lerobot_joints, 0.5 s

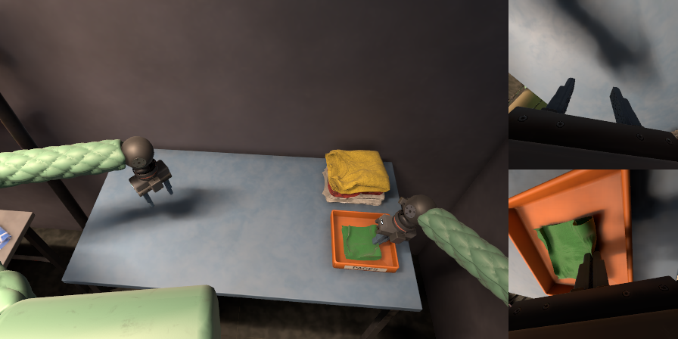R joints 73 63 -92 102 98 -66 21, 715 -352 30, -7 34 -94, 21 -91 -35, 3. L joints 90 73 -100 127 86 -77 -68, 592 346 162, 2 -9 -100, 84 -54 6, 59. Torso joints 681. Base. Camera 58 -144 1097, 60 20 -77, 30 -95 -1
{"right_j1.pos": 73.3, "right_j2.pos": 63.2, "right_j3.pos": -92.4, "right_j4.pos": 102.3, "right_j5.pos": 97.6, "right_j6.pos": -65.6, "right_j7.pos": 21.2, "right_grip.pos": 2, "left_j1.pos": 90.4, "left_j2.pos": 72.7, "left_j3.pos": -100.1, "left_j4.pos": 127.3, "left_j5.pos": 86.0, "left_j6.pos": -77.2, "left_j7.pos": -68.3, "left_grip.pos": 53, "t1.pos": 681.4, "forward.pos": 0.0, "left.pos": 0.0, "turn_left.pos": 0.0}

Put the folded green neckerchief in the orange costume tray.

{"right_j1.pos": 73.9, "right_j2.pos": 62.9, "right_j3.pos": -93.1, "right_j4.pos": 102.6, "right_j5.pos": 97.7, "right_j6.pos": -65.3, "right_j7.pos": 21.7, "right_grip.pos": 18, "left_j1.pos": 90.3, "left_j2.pos": 72.7, "left_j3.pos": -100.2, "left_j4.pos": 127.3, "left_j5.pos": 85.8, "left_j6.pos": -77.0, "left_j7.pos": -68.3, "left_grip.pos": 53, "t1.pos": 683.5, "forward.pos": 0.0, "left.pos": 0.1, "turn_left.pos": 0.0}
